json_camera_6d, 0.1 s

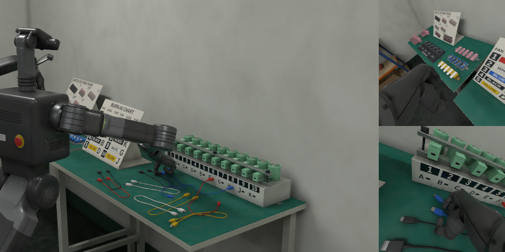R -118 230 2266, -13 87 48, 90 -10 43, 14, tips 17 27 106, 17 67 108, 6 44 75, -10 40 66, -22 39 60. L -722 -156 2433, 29 93 22, 30 13 -94, 14, tips 17 -27 107, 17 -67 108, 7 -44 74, -10 -40 66, -21 -39 59. Base. Camera 776, 1 -97 -25
{"right": {"position": [-0.118, 0.230, 2.266], "rotation": [-0.416, -0.487, 0.768, 0.900, -0.096, 0.426], "gripper": 0.014, "thumb": [0.017, 0.027, 0.106], "index": [0.017, 0.067, 0.108], "middle": [0.006, 0.044, 0.075], "ring": [-0.010, 0.040, 0.066], "little": [-0.022, 0.039, 0.060]}, "left": {"position": [-0.722, -0.156, 2.433], "rotation": [0.908, -0.340, 0.245, 0.304, 0.133, -0.943], "gripper": 0.014, "thumb": [0.017, -0.027, 0.107], "index": [0.017, -0.067, 0.108], "middle": [0.007, -0.044, 0.074], "ring": [-0.010, -0.040, 0.066], "little": [-0.021, -0.039, 0.059]}, "base": [0.000, 0.000, 0.000]}

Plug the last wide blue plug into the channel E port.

{"right": {"position": [-0.118, 0.232, 2.267], "rotation": [-0.415, -0.483, 0.771, 0.900, -0.096, 0.424], "gripper": 0.014, "thumb": [0.017, 0.026, 0.107], "index": [0.017, 0.068, 0.108], "middle": [0.006, 0.043, 0.074], "ring": [-0.010, 0.041, 0.066], "little": [-0.021, 0.039, 0.060]}, "left": {"position": [-0.721, -0.156, 2.433], "rotation": [0.908, -0.338, 0.246, 0.305, 0.133, -0.943], "gripper": 0.014, "thumb": [0.018, -0.026, 0.107], "index": [0.017, -0.067, 0.108], "middle": [0.007, -0.044, 0.074], "ring": [-0.010, -0.041, 0.066], "little": [-0.021, -0.039, 0.060]}, "base": [0.000, 0.000, 0.000]}
